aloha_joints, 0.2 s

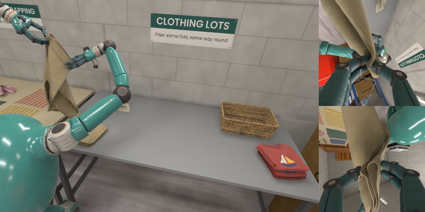R joints 128 66 -50 74 -14 94 40, 412 -81 479, -51 79 -34, -84 -54 1, 37, tips 0 -28 146, 12 26 146, -12 26 147. L joints 161 56 -49 74 -61 92 70, 384 -4 606, 32 -72 -62, 89 1 45, 0, tips 0 5 145, 12 -11 147, -12 -11 146. Torso joints 360. Base. Camera -439 -762 828, 84 17 -52, 22 -97 4
[2.809, 0.980, -0.856, 1.294, -1.063, 1.611, 1.218, 0.00, 0.000, 0.005, 0.145, 0.012, -0.011, 0.147, -0.012, -0.011, 0.146, 2.229, 1.154, -0.872, 1.298, -0.240, 1.640, 0.694, 0.30, 0.000, -0.028, 0.146, 0.012, 0.026, 0.146, -0.012, 0.026, 0.147, 0.360, 0.000, 0.000, 0.000]

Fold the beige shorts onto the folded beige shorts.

[2.810, 0.980, -0.856, 1.293, -1.064, 1.612, 1.217, 0.00, 0.000, -0.019, 0.130, 0.012, 0.012, 0.136, -0.012, 0.008, 0.137, 2.229, 1.154, -0.872, 1.299, -0.240, 1.639, 0.694, 0.22, 0.000, -0.022, 0.146, 0.012, 0.021, 0.146, -0.012, 0.021, 0.147, 0.360, 0.000, 0.000, 0.000]
